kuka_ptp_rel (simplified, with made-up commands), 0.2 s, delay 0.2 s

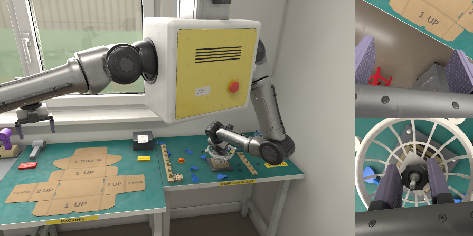R joints -30 11 -4 116 -23 -80 82, 228 -342 859, 17 -47 -86, -94 -34 1, 35. L joints -8 79 -6 117 74 -83 27, 360 479 1099, 0 0 -100, 0 -100 0, 94. Torso joints 543. Base. Camera -605 426 1540, 79 -46 -41, -49 -87 3

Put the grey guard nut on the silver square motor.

R: GRIP(45.1)
